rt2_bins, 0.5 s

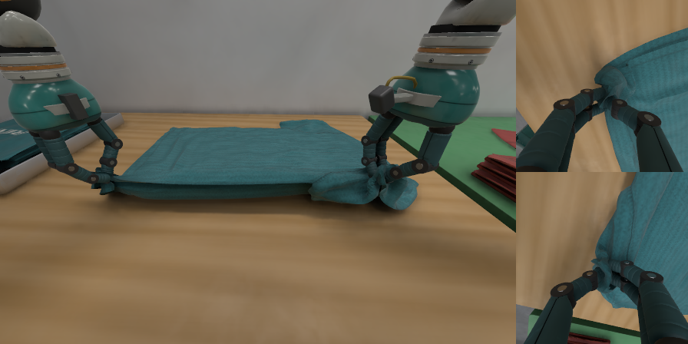R 372 -279 94, 1 0 -100, 100 9 1, 1, tips 0 -3 145, 12 15 147, -12 15 146. L 510 181 77, 0 1 -100, 82 -57 0, 0, tips 0 10 145, 12 -2 147, -12 -2 145. Base. Head -14 35. Camera 194 -21 261, 79 -20 -57, -24 -97 0

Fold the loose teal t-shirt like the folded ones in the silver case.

0 143 125 132 128 129 93 255 128 128 128 128 128 128 128 128 128 140 124 131 127 129 159 255 128 128 128 128 128 128 128 128 128 128 128 128 128 128
